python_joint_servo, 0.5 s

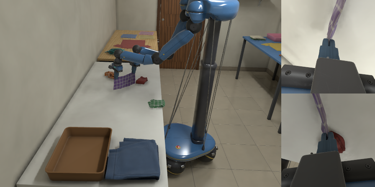R joints -23 18 93 -10 -107 -25, 526 -63 148, 12 -12 -98, 70 -69 18, 2. L joints -11 37 61 5 -89 -123, 667 78 148, 13 -12 -98, -70 69 -18, 2. Torso joints 762. Base. Camera 393 1942 950, 3 -89 -45, -100 -4 2
right.servo_j([-0.408, 0.309, 1.620, -0.171, -1.859, -0.436])
right.gripper.move(0.002)
left.servo_j([-0.194, 0.648, 1.065, 0.096, -1.560, -2.148])
left.gripper.move(0.002)
torso.move(0.762)
base.move(0.000, 0.000, 0.000)

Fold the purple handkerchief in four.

right.servo_j([-0.407, 0.310, 1.618, -0.171, -1.859, -0.439])
right.gripper.move(0.005)
left.servo_j([-0.194, 0.647, 1.068, 0.096, -1.561, -2.145])
left.gripper.move(0.004)
